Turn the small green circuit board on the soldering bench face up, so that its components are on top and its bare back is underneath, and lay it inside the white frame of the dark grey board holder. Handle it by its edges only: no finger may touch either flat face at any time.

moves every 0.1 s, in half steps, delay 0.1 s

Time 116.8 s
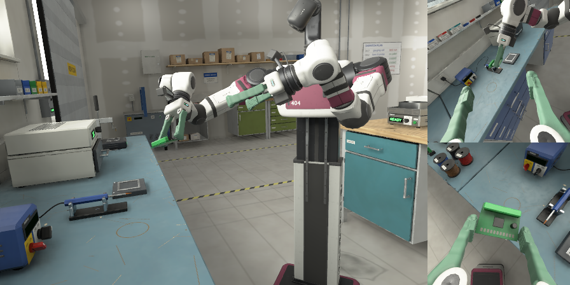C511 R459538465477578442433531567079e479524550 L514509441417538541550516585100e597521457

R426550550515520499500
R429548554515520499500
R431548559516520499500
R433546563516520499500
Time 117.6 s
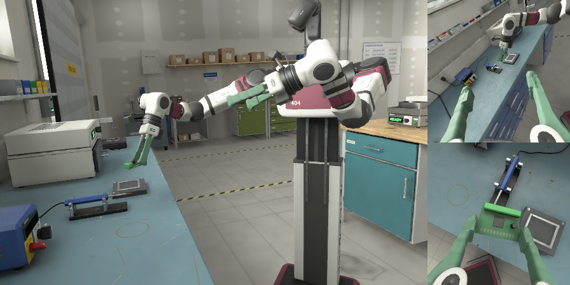C511 R431558490467589468455515588079e478523558 L514509441417537542550516585100e597521457

R449536581517516501500
R456532576515516499500
R467526564511514501500
R476518548509510501500
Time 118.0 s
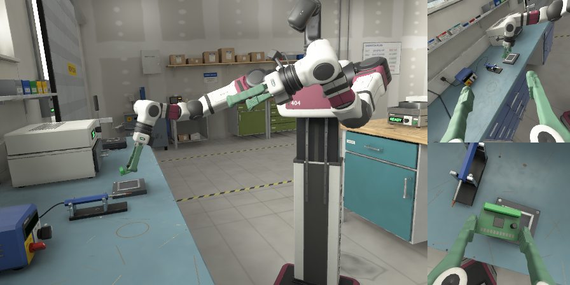C511 R420567507465592482466505594079e477521563 L514509441417537542550516585100e597521457

R484510535506506500500
R493506522504504501500
R497502510
hold
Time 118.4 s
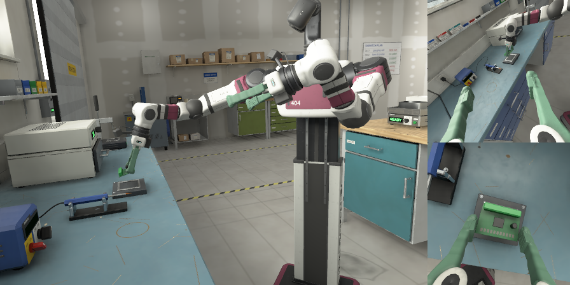C511 R416570516464593489472500596079e477521565 L514509441417537542550516585100e597521457

hold
hold
hold
R502510499
R503524501500498500500
